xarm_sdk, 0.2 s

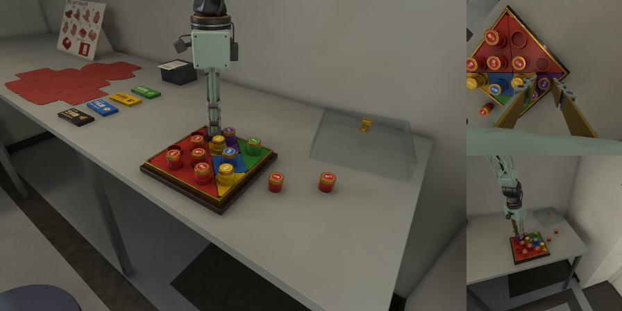R 687 -312 892, 0 -1 -100, 76 65 0, 42. Base. Camera 203 -745 1236, 65 50 -57, 61 -79 1
arm.set_servo_cartesian([686.7, -311.9, 892.4, -179.8, 0.4, 130.3])
arm.set_gripper_position(203)
base.move(0.0, 0.0, 0.0)

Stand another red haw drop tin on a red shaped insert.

arm.set_servo_cartesian([686.7, -311.9, 906.4, -179.7, 0.3, 130.3])
arm.set_gripper_position(233)
base.move(0.1, -0.1, 0.0)
